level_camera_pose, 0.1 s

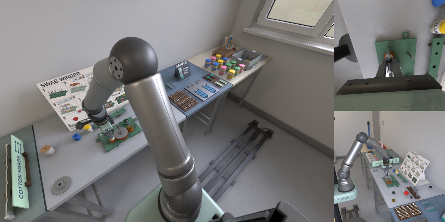R -304 607 392, 0 100 0, -63 0 77, 17. Base. Camera 675, 0 73 68, 100 0 0
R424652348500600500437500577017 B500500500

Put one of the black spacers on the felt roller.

R424652348500600500437500577010
